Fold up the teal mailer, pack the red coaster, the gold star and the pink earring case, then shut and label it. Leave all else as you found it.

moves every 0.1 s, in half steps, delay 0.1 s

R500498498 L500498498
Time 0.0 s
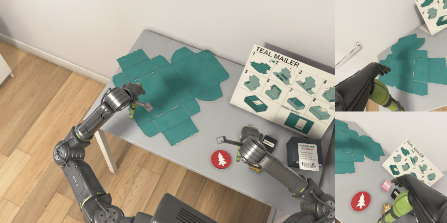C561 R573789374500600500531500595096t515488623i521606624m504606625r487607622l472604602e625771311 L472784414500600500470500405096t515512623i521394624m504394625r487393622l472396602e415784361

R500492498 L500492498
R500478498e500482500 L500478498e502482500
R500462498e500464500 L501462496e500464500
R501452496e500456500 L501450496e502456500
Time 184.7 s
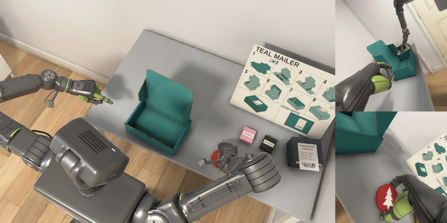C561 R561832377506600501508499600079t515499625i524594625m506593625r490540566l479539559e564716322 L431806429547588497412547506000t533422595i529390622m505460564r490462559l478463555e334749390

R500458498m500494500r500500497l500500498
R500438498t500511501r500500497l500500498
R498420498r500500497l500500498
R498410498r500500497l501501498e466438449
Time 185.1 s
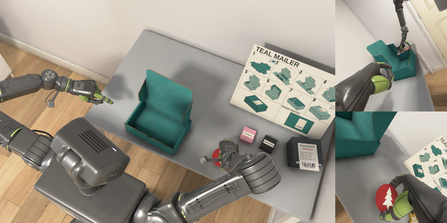C561 R561824377505600500509500600077t515500625i524593626m506592625r490540562l479540556e561709319 L431807429547588497412547506000t533422595i529390622m505460564r490462559l478463555e334749390

R502406498e466444441
R505408497502500502500r500501497l500501498
R503438497
hold
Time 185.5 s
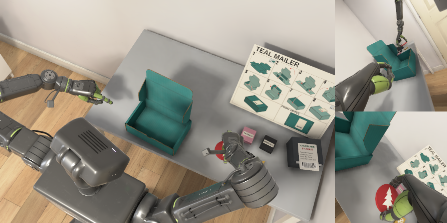C561 R561804376505600500509499600077t515500625i524592626m506592625r491540559l479541554e554697307 L431807429547588497412547506000t533422595i529390622m505460564r490462559l478463555e334749390

R502498498r499501499l500501498
hold
hold
R498498498500498500500t499511501r500501499
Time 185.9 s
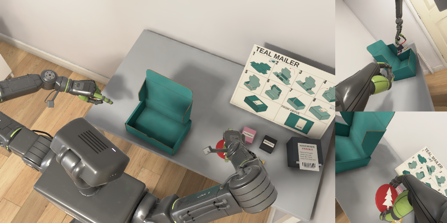C561 R562802376505600500509499600077t515500625i524592626m506592625r490541557l478542551e552696305 L431807429547588497412547506000t533422595i529390622m505460564r490462559l478463555e334749390

R497496495
R496494491500498500500
R493494484500498500500
R490494481500496500500
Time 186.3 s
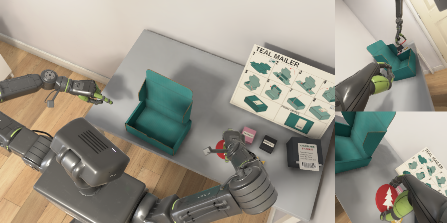C561 R561801375505600500507499600077t514500625i524592626m506592625r490542556l478542551e552695304 L431807429547588497412547506000t533422595i529390622m505460564r490462559l478463555e334749390

R489492477500494500500
R487492475500494500500
R484494472500492500500
R482496471500492500500t501511501i500494500r500501499
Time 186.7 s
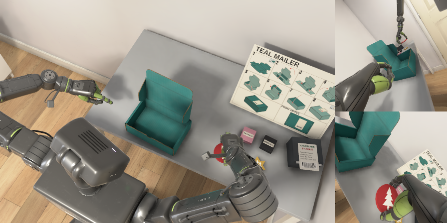C561 R558800371505600500504499600077t514500625i524592626m506592625r490542556l478542551e552694299 L431807429547588497412547506000t533422595i529390622m505460564r490462559l478463555e334749390

R482496471500492500500
R482498471500490502500
R482500473500490502500
R482504473500490500500
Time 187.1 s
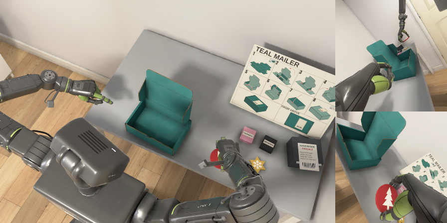C561 R554800365505600501497499600077t514500625i524592625m506592625r490543556l478542551e552695292 L431807429547588497412547506000t533422595i529390622m505460564r490462559l478463555e334749390

R483506476500490500500
R484506480498490500500
R487506485498492500500
R491506488500494500500e510510484
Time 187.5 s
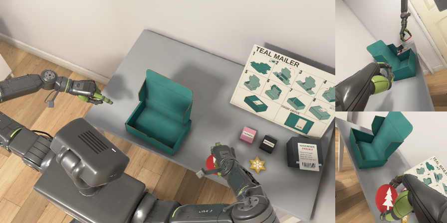C561 R550801360505600501489500599077t514500625i524592625m506592625r490543556l478542551e552696288 L431806429547588497412547506000t533422595i529390622m505460564r490462559l478463555e334749390

R492506490500494500500e519524471
R492504492500496500500e532546450
R495506493500496498500e547576429
R499506496e554602416
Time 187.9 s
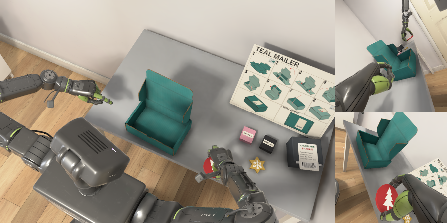C561 R548802358503600500484500599077t514500625i524592625m506592625r490543556l478542551e555699283 L431806429547588497412547506000t533422595i529390622m505460564r490462559l478463555e334749390

R498506498502498498500t502511501e545604430
R495508497500494500500e534600448
R492510498498492500500e530602460
R489512504498494500500e528606469
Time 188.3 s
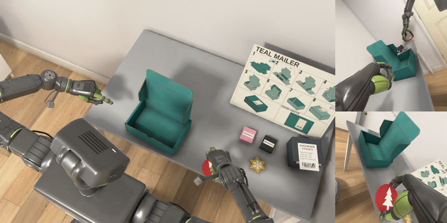C561 R547804357504600501482499598077t515500625i524592625m506592625r490543556l478542551e565721268 L431806429547588497412547506000t533422595i529390622m505460564r490462559l478463555e334749390

R490514508500496500500e522606485
R493512513500496498500e518608492
R494508517
R495506521t499512501
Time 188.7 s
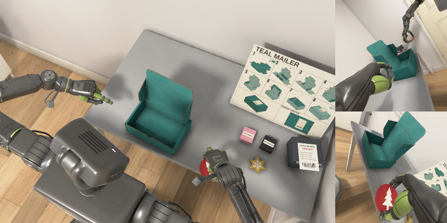C561 R545807358505600501478500598077t516500625i524592625m506592625r490543556l478542551e570745263 L431806429547588497412547506000t533422595i529390622m505460564r490462559l478463555e334749390

R495504523e506598520
R496500526500502500500
R498498528500504500500
R496496528500506500500e499572541
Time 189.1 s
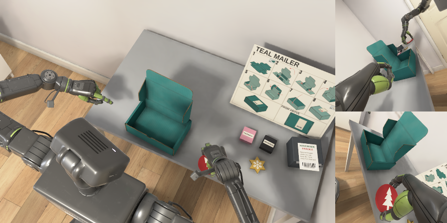C561 R544808364505600501478500598077t514500625i524592625m506592625r490543556l478542551e571766268 L431806429547588497412547506000t533422595i529390622m505460564r490462559l478463555e334749390

R495490530500506500500e498568547
R495488530500506500500e495560550
R497488530500506498500e495546548
R496488526500506498500e496536546
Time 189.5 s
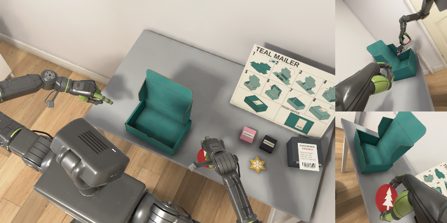C561 R543807370505600501483500599077t514500625i524592625m506592625r490543556l478542551e571781278 L431806429547588497412547506000t533422595i529390622m505460564r490462559l478463555e334749390

R497486524500508500500e496530544
R497486522500508500500e495524540
R498486518e496516534
R497488512500504500500e496514526
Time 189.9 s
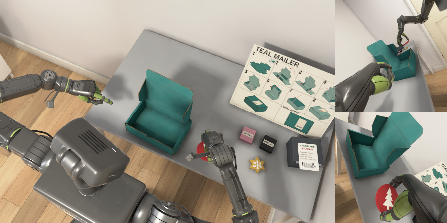C561 R543805376505600500488500599077t514500625i524592625m506592625r490543556l478542551e570788288 L431806429547588497412547506000t533422595i529390622m505460564r490462559l478463555e334749390

R498492508e497510520
R499494504e497506512
Re499502504
hold
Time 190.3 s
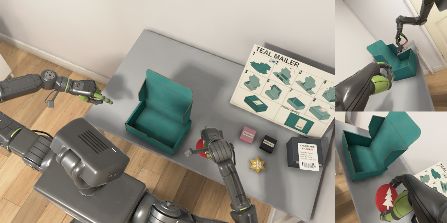C561 R542803378505600500490500600077t514500625i524592625m506592625r490543556l478542551e569790292 L431807429547588497412547506000t533422595i529390622m505460564r490462559l478463555e334749390

R500498498500502500500
hold
R496498499
R467502501500490500500
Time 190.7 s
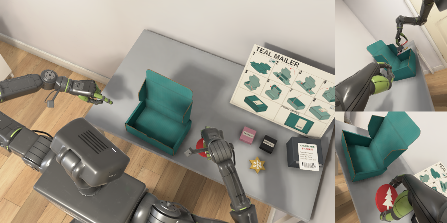C561 R542803378505600500491500600077t514500625i524592625m506592625r490543556l478542551e569790292 L431807429547588497412547506000t533422595i529390622m505460564r490462559l478463555e334749390

R430504502500480500500
R409506502502476500500t501511501
R405506503502474500500
R406506509500476500500
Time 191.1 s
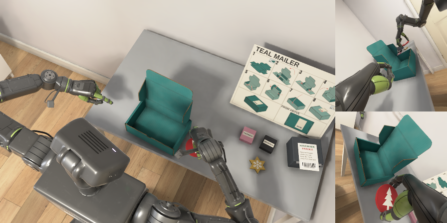C561 R529804379505600501479500598077t514500625i524592625m506592625r490543556l478542551e567793299 L431806429547588497412547506000t533422595i529390622m505460564r490462559l478463555e334749390

R408506516500478500500
R415504530500484500500
R423504548500490500500
R431504560
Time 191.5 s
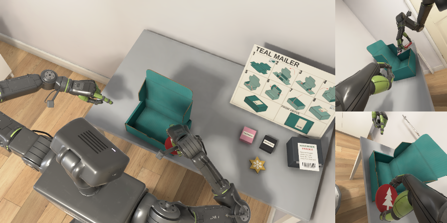C561 R509806383505600502464500593077t515500625i524592625m506592625r490543556l478542551e561799315 L431807429547588497412547506000t533422595i529390622m505460564r490462559l478463555e334749390

R436504565
R440504566502504500500
R444504567502510502500
R447504568502514502500
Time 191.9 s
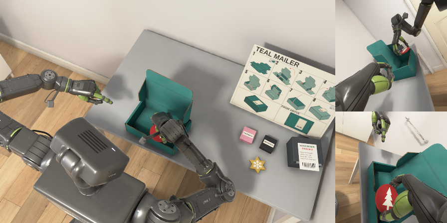C561 R494807398506600501463501593077t515500625i524592625m506592625r490543556l478542551e550801335 L431807429547588497412547506000t533422595i529390622m505460564r490462559l478463555e334749390

R450504566502516500500
R461520553502514500500e470486540
R476540533502510500500e489496514
R492534517502506500500e494506499
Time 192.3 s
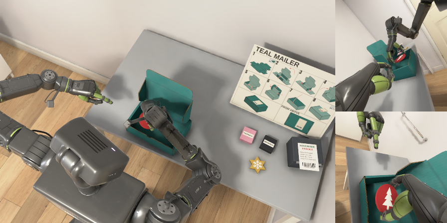C561 R483810412505600500473501596077t515500625i524592625m506592625r490543556l478542551e540799347 L430807429547588497412547506000t533422595i529390622m505460564r490462559l478463555e334749390

R500514502
hold
hold
hold
